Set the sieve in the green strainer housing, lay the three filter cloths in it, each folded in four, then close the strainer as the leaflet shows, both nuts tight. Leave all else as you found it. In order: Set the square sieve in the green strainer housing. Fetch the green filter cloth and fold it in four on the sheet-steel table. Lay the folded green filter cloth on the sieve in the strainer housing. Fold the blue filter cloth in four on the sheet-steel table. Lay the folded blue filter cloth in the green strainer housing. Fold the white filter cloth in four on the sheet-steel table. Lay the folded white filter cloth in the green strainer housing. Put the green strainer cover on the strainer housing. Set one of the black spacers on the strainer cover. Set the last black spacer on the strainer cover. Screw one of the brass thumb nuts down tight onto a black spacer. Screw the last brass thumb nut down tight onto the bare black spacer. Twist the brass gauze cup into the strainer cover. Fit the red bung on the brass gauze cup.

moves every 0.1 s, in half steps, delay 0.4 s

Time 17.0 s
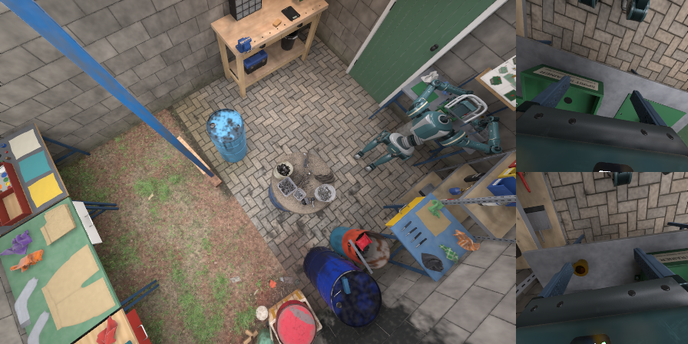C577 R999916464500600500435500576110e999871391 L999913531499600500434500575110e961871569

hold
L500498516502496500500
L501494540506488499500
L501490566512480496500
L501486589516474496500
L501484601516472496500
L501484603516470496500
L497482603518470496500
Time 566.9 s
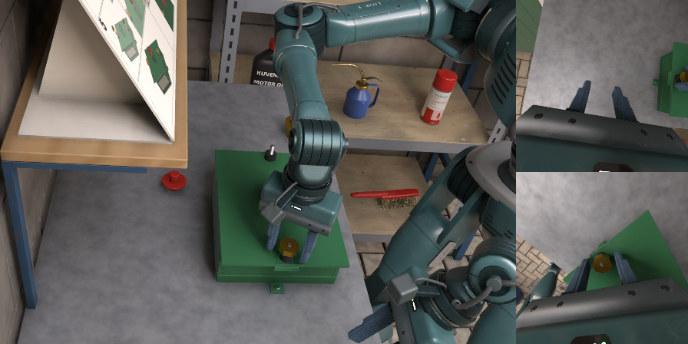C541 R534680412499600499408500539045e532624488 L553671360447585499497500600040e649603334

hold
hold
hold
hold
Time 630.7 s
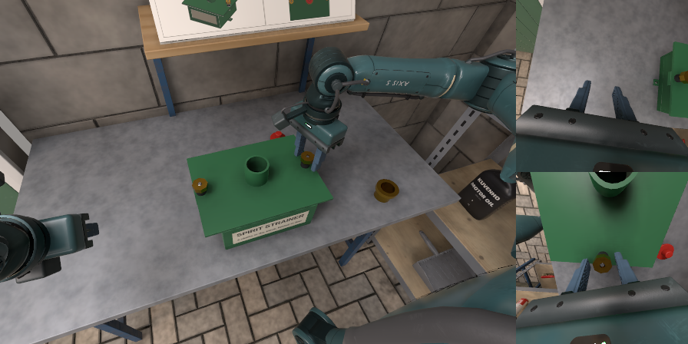C551 R533613350500600499442501581045e608562351 L429604300486585551597500526040e425536200

hold
R500500500500500500495
hold
R500500500500500500495
hold
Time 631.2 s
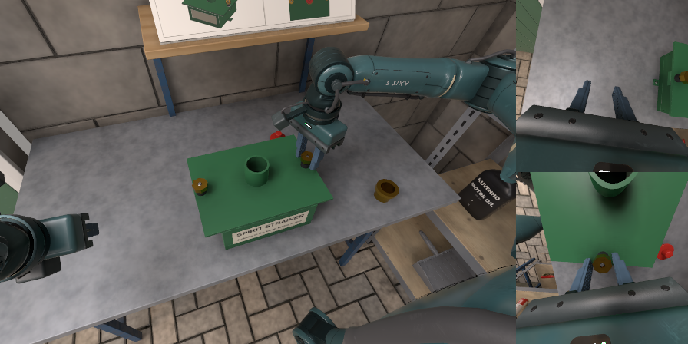C551 R533613350500600499442501581035e608562351 L429604300486585551597500526040e425536200

hold
hold
R500500500500500500495
hold
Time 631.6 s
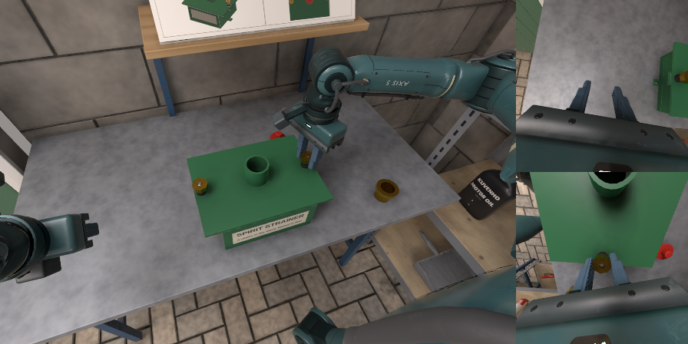C551 R533613350500600499442501581029e608562351 L428604300486585551597500526040e425536200

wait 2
R500500500500518500500
R500500500500550500500
R500500500500572500500
R500500500500578500500
R500500500500578500500
R500500500500578500500
R500500500500578500500
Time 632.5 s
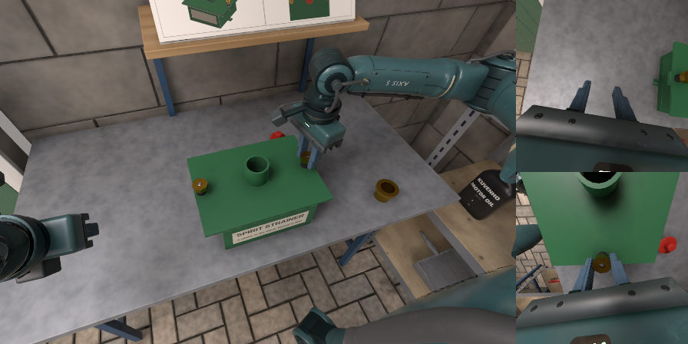C551 R533613350500600499457501590029e608562351 L429604300486585551597500526040e425536200

R500500500500578500500
R500500500498578501500
R500500500498578501500
R500500500500578500500
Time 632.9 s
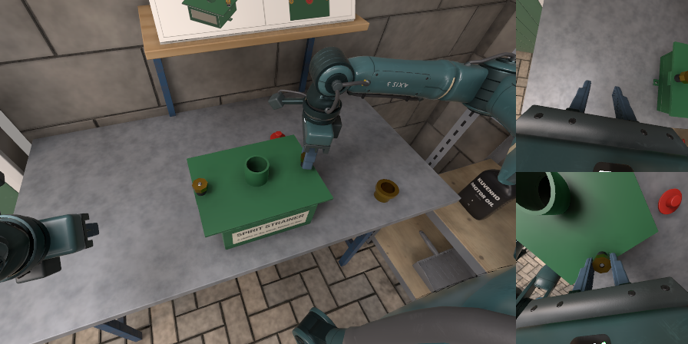C551 R533613350500600500508500600029e608563351 L429604300486585551597500526040e425536200

R500500500499578498500
R500500500497578499500
R502500499498578501500
R502500499500578500500
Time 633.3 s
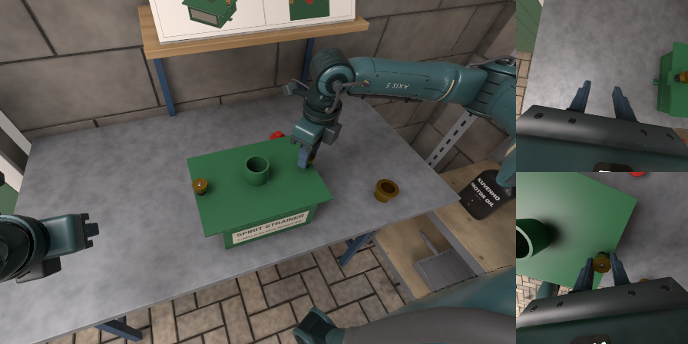C551 R533613350499600500568500573029e608564350 L429604300486585551597500526040e425536200

R500500500500578500500
R500500500500576500500
R500500500500576500500
R500500500500578500500
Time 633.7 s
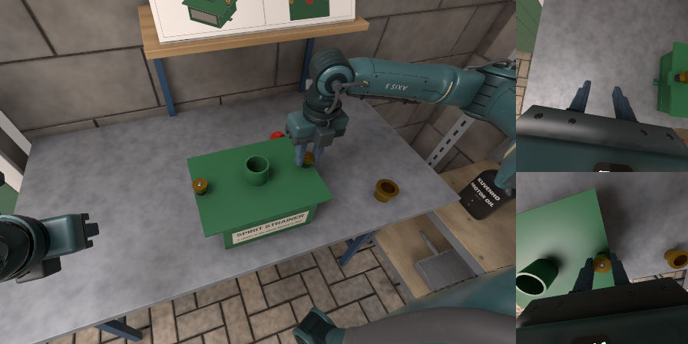C551 R533613350500600500598500522029e608565350 L428604300486585551597500526040e425536200

R502500499500578500500
R502500499498578501500
R502500499497562499500
R500500500499528498500
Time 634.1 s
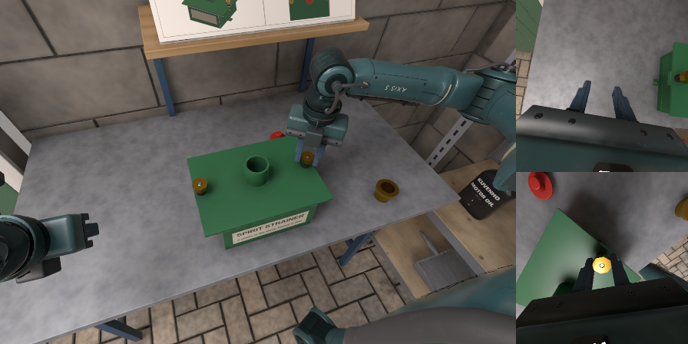C551 R533613350500600501593500464029e608567349 L429604300486585551597500526040e425536200

R500500500500506500500
hold
hold
R500500500500500500516
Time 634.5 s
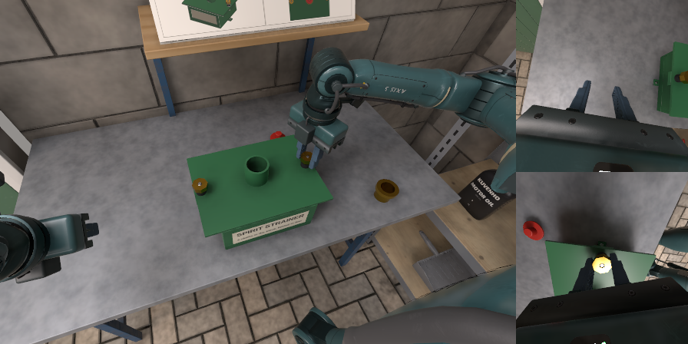C551 R533613350500600500560500420029e607568349 L428604300486585551597500526040e425536200

hold
hold
hold
hold
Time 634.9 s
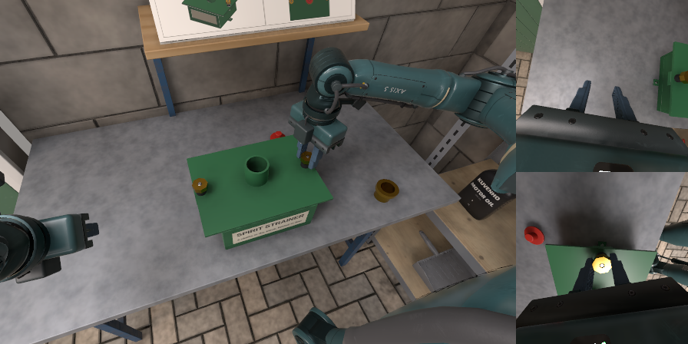C551 R533613350500600500558500419029e607568349 L429604300486585551597500526040e425536200

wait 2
R500500500500474500500
R500500500500426500500
R500500500500394500500
R500500500501384502500
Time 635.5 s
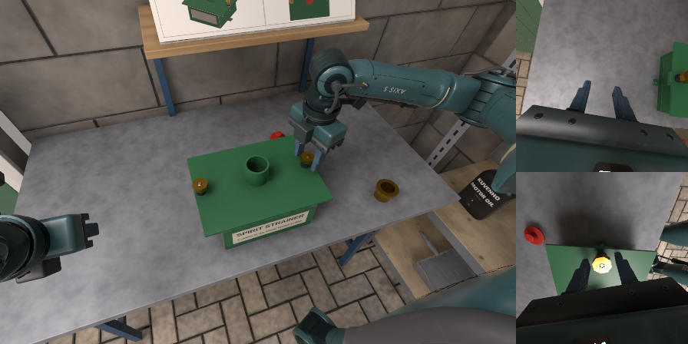C551 R533613350500600500558500419045e607568349 L429604300486585551597500526040e425536200

R500500500501382502500
R500500500500382500500
R499500498500382500500
R499500498501384502500
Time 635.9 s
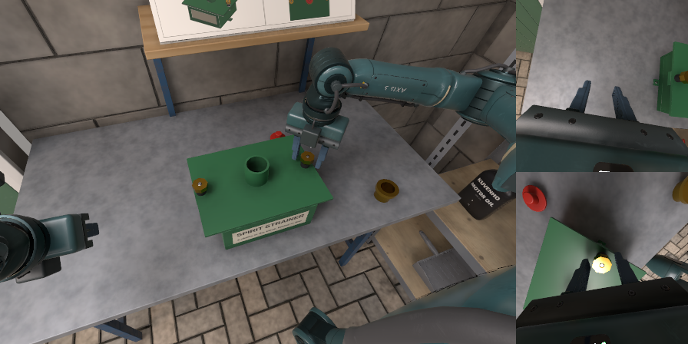C551 R533613350500600500594500465045e607567349 L429604300486585551597500526040e425536200

R500500500503384501500
R501500502503382501500
R500500500500382500500
R500500500500384500500
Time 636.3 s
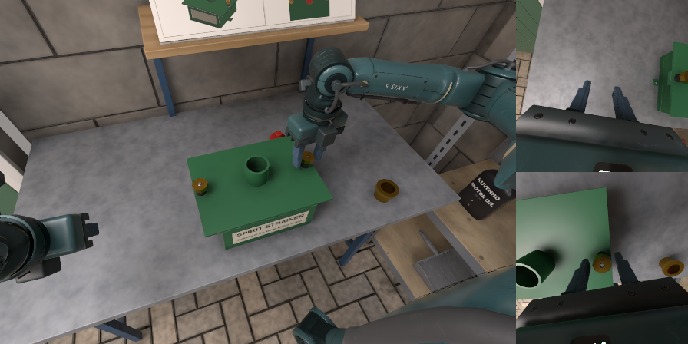C551 R533613350500600499586501552045e608566350 L428604300486585551597500526040e425536200

R500500500500384500500
R500500500500382500500
R500500500500410500500
R500500500500456500500
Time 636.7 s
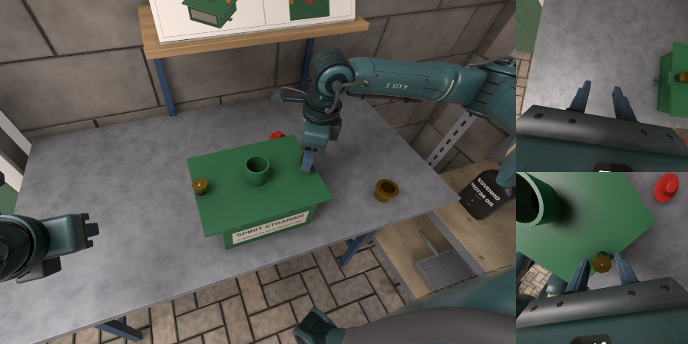C551 R533613350500600499513501599045e608564350 L429604300486585551597500526040e425536200

hold
hold
hold
hold
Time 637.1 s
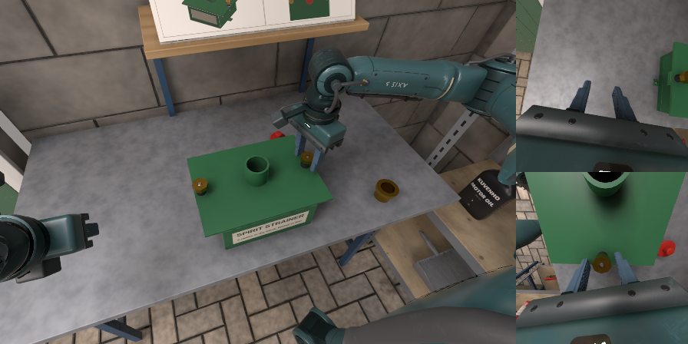C551 R533613350500600499446501584045e608563351 L429604300486585551597500526040e425536200

R500500500500500500495
hold
R500500500500500500495
hold
R500500500500500500495
